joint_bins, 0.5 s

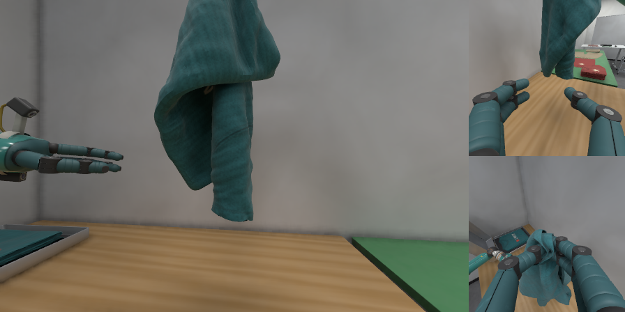R joints 119 52 -29 77 77 -92 110, 494 -100 746, 78 47 -41, 55 -83 8, 0, tips 0 -6 146, 12 5 148, -12 3 146. L joints 49 50 -21 83 -51 64 -158, 536 128 304, 14 -98 -17, -99 -13 -8, 55, tips 0 36 145, 12 -36 146, -12 -35 146. Torso joints 488. Base. Head -14 0. Camera 196 -22 319, 97 -24 0, -24 -97 0

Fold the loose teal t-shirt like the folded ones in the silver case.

128 128 128 128 128 128 128 0 128 128 128 128 128 128 128 128 128 131 91 122 106 129 132 98 112 128 128 128 128 128 128 128 128 128 128 128 128 128 128 128
